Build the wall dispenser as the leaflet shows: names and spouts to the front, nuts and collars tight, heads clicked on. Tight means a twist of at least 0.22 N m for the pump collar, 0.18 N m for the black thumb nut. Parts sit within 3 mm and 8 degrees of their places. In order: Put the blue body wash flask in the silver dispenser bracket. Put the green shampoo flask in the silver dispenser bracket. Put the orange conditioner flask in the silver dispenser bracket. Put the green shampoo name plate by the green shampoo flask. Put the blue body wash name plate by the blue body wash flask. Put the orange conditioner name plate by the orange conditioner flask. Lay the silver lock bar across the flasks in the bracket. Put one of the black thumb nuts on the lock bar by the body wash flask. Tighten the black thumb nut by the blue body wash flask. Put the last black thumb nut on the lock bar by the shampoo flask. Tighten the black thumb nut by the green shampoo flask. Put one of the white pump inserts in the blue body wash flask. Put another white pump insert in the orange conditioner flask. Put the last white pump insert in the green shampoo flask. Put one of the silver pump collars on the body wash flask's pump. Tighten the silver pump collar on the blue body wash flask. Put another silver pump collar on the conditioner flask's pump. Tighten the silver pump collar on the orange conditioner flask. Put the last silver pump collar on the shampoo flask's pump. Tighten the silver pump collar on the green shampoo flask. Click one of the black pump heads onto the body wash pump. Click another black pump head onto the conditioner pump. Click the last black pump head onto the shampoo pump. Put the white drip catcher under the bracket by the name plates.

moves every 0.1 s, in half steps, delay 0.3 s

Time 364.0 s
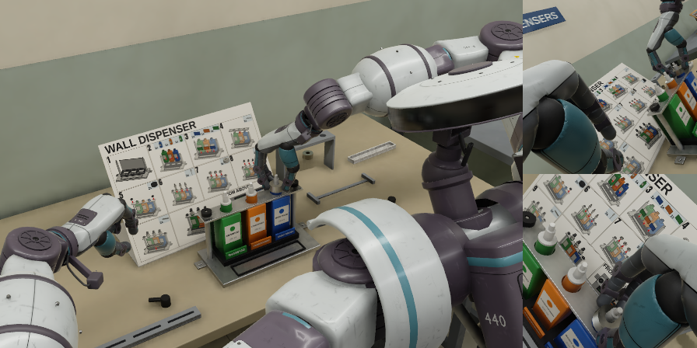C531 R509675534500600499422500562022t520535653i536578655m509578654e635606560 L435664465519581555474558423004t521459653i524424655m508446593e451633311

R500498494501546497500
R500498494501544497500i495479493e443476492
R500498494501544497500
R500498494501544497500
R500498494501544497500
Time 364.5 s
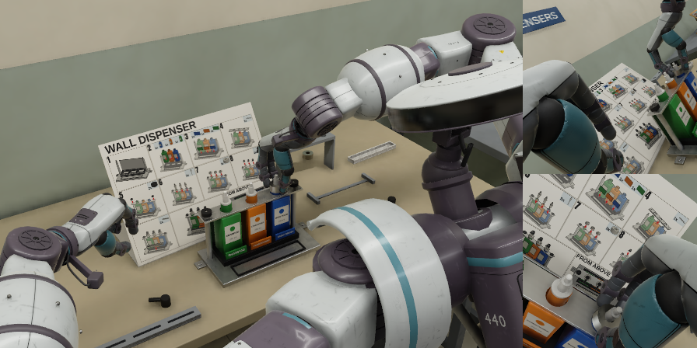C531 R509675534499600499457501590022t519535653i536578655m509578654e622601559 L435664465519582555474558423004t521459653i524424655m508446593e451633311

R500498494501544497500t511533488i495479492m499482492e444486489
R500498494499534498500
R500498494499522498500
R500498496499518498500t512533488
R502498495499516498500
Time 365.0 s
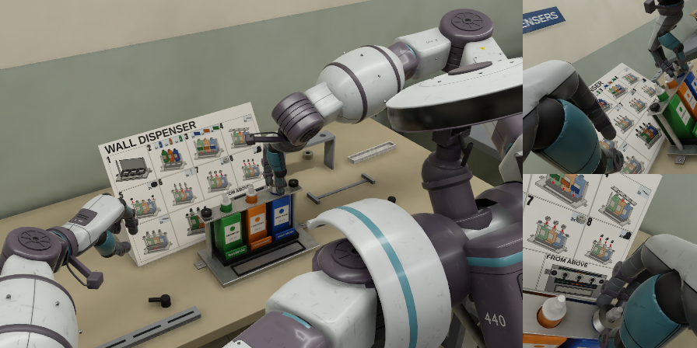C531 R508675534499600500491500600022t516536652i535578655m509579655e610599557 L435664465519582555474558423004t521459653i524424655m508446593e451633311

R502498499500496500500
hold
hold
hold
hold
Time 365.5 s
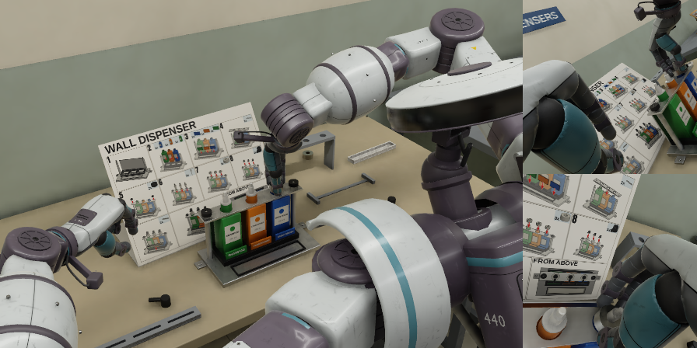C531 R508675534499600500497500600022t520536652i535577655m509579655e609599557 L435664465519581555474558423004t521459653i524424655m508446593e451633311

R501498497500504500500t508524492i497486495m500487494
R501498497500506500500t502507499i499496499m500496499
R501500497500508500500t500499500i500501500m499500500
R501500497500508500500m499500500
Rt501499500m500500499
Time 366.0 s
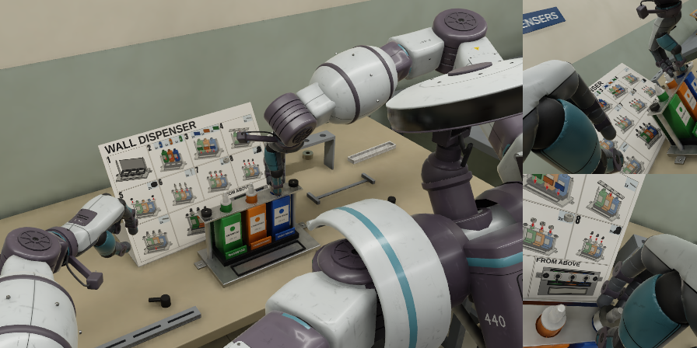C531 R508675534499600500498500600023t520535653i535578655m509579655e608599557 L435664465519581555474558423004t521459653i524424655m508446593e451633311

R499498498i499500500m500500499
R500486500499496498500t501497500i499502500m500502500
R502472499500492500500t501494500i499508499m500506499e513480495
R502460499500494500500t501495500i499508499m501506499
R502454499t501498501i499505500m501503500
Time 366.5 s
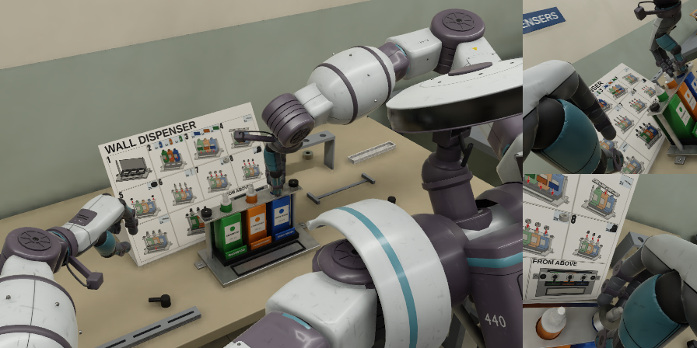C531 R508675534499600500501500600028t520533653i535581655m508582655e608599557 L435664465519581555474558423004t521459653i524424655m508446593e451633311

R500460500i499500500
R498472501t500501500
R498486501i500499500
hold
hold
